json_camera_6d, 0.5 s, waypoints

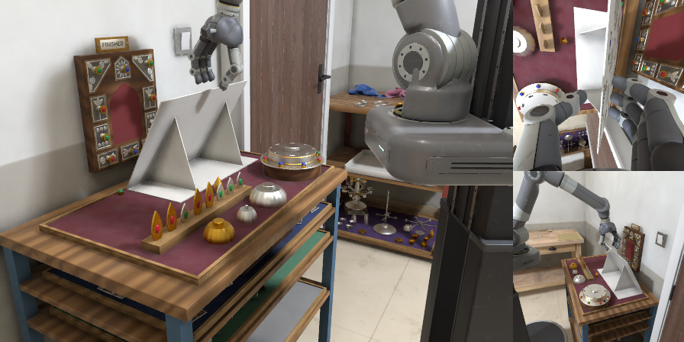R -118 -260 1256, -23 87 45, -84 -40 36, 40, tips 0 -32 176, 30 30 178, 0 31 178, -30 30 178. Base. Camera 486, 0 -94 -34
{"arm": {"position": [-0.118, -0.260, 1.256], "rotation": [-0.488, 0.295, -0.821, -0.843, -0.403, 0.356], "gripper": 0.040, "thumb": [0.000, -0.032, 0.176], "index": [0.030, 0.030, 0.178], "middle": [0.000, 0.031, 0.178], "ring": [-0.030, 0.030, 0.178]}, "base": [0.000, 0.000, 0.000]}

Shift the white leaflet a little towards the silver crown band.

{"arm": {"position": [-0.139, -0.228, 1.282], "rotation": [-0.488, 0.295, -0.822, -0.843, -0.403, 0.356], "gripper": 0.040, "thumb": [0.000, -0.033, 0.176], "index": [0.030, 0.031, 0.178], "middle": [0.000, 0.031, 0.178], "ring": [-0.030, 0.030, 0.178]}, "base": [0.000, 0.000, 0.000]}
